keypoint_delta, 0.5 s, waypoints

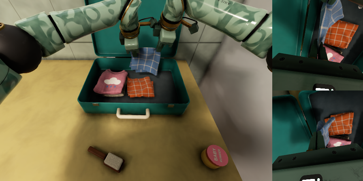R 99 266 487, -9 92 37, -4 37 -93, 2. L -6 292 489, 11 92 38, 2 38 -92, 5. Base. Head 0 48. Camera 1254, 0 74 67, 100 0 0

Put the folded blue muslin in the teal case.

R499550499500490517500490527 L501552499499492524498483530 B500500500
